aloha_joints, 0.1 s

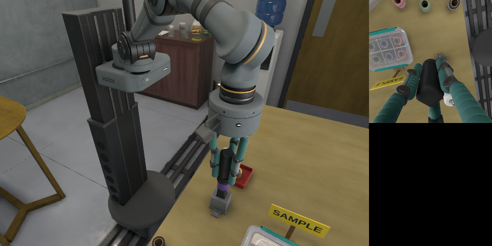R joints 38 -10 46 67 -22 78 -166, 593 -317 268, 2 -1 -100, -90 -43 -1, 33. Torso joints 870. Camera 675 -680 654, -39 73 -57, 88 47 0
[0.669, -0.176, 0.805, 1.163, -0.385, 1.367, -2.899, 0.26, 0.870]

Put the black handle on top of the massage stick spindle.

[0.645, -0.216, 0.677, 1.275, -0.402, 1.393, -2.877, 0.22, 0.870]
